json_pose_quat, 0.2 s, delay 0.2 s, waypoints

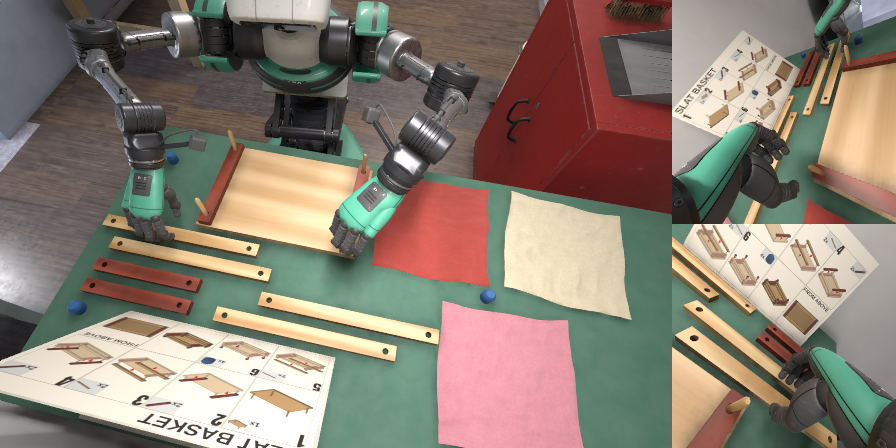R 695 -175 862, -1 0 -100, 100 -4 -1, 36, tips 15 21 124, 21 73 125, 4 72 126, -12 73 122, -28 75 109. L 709 207 935, 0 0 -100, -67 74 0, 39, tips 15 -20 124, 21 -73 126, 4 -74 125, -13 -74 121, -28 -76 110. Base. Camera 1012 198 1511, -48 -4 -88, -10 99 1
{"right": {"position": [0.695, -0.175, 0.862], "rotation": [0.002, -0.722, -0.692, 0.003], "gripper": 0.036, "thumb": [0.015, 0.021, 0.124], "index": [0.021, 0.073, 0.125], "middle": [0.004, 0.072, 0.126], "ring": [-0.012, 0.073, 0.122], "little": [-0.028, 0.075, 0.109]}, "left": {"position": [0.709, 0.207, 0.935], "rotation": [0.001, 0.359, -0.933, 0.000], "gripper": 0.039, "thumb": [0.015, -0.020, 0.124], "index": [0.021, -0.073, 0.126], "middle": [0.004, -0.074, 0.125], "ring": [-0.013, -0.074, 0.121], "little": [-0.028, -0.076, 0.110]}, "base": [0.000, 0.000, 0.000]}

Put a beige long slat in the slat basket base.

{"right": {"position": [0.694, -0.175, 0.841], "rotation": [0.002, -0.719, -0.695, 0.004], "thumb": [0.014, 0.021, 0.124], "index": [0.021, 0.072, 0.125], "ring": [-0.012, 0.074, 0.122], "little": [-0.027, 0.076, 0.109]}, "left": {"position": [0.743, 0.208, 0.932], "rotation": [0.000, 0.489, -0.872, -0.001], "gripper": 0.038, "middle": [0.004, -0.073, 0.125], "ring": [-0.013, -0.074, 0.122]}}
